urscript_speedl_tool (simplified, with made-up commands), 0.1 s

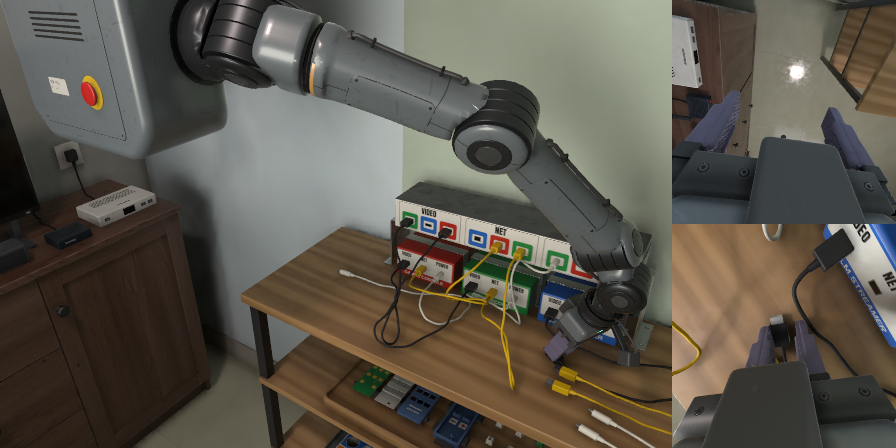R 383 677 764, -21 91 36, 88 1 47, 27. L -416 346 1358, 0 100 0, 80 0 -60, 94. Base. Camera 704, -2 46 89, 100 5 0

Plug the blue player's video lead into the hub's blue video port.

right: speedl(in_tool([0.000, 0.000, 0.000, 0.00, 0.00, 0.00]), a=5)
right: rq_move(185)
left: speedl(in_tool([0.000, 0.000, 0.000, 0.00, 0.00, 0.00]), a=5)
left: rq_move(0)
set_base([0.000, 0.000, 0.00])
